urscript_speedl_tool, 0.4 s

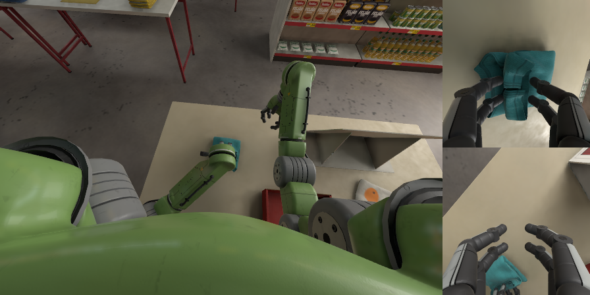R 236 581 407, -4 100 0, 69 3 -72, 30, tips 19 -23 147, 18 23 147, -18 23 146, -18 -23 147. L 14 646 260, 5 91 41, 15 -41 90, 44, tips 18 30 147, 18 -30 147, -18 -30 146, -18 30 146. Base. Camera 690, 0 91 42, 100 0 0

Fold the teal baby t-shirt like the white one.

speedl(in_tool([0.000, 0.000, 0.000, 0.00, 0.00, 0.00]), a=5) # right
rq_move(194) # right
set_thumb([0.000, 0.000, 0.000]) # right
set_index([0.000, 0.000, 0.000]) # right
set_middle([0.000, 0.000, 0.000]) # right
set_ring([0.000, 0.000, 0.000]) # right
speedl(in_tool([-0.003, -0.036, -0.016, 0.30, -0.01, 0.01]), a=5) # left
rq_move(166) # left
set_thumb([0.000, 0.000, 0.000]) # left
set_index([0.000, 0.000, 0.000]) # left
set_middle([0.000, 0.000, 0.000]) # left
set_ring([0.000, 0.000, 0.000]) # left
set_base([0.000, 0.000, 0.000])
